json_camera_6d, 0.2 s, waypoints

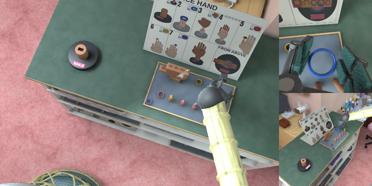R 312 -6 1301, 34 -13 93, 74 65 -18, 58. Camera 1343, 0 -27 -96
{"arm": {"position": [0.312, -0.006, 1.301], "rotation": [0.580, -0.751, -0.314, 0.740, 0.648, -0.183], "gripper": 0.058}}

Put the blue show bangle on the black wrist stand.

{"arm": {"position": [0.279, -0.024, 1.265], "rotation": [0.565, -0.764, -0.311, 0.755, 0.631, -0.176], "gripper": 0.053}}
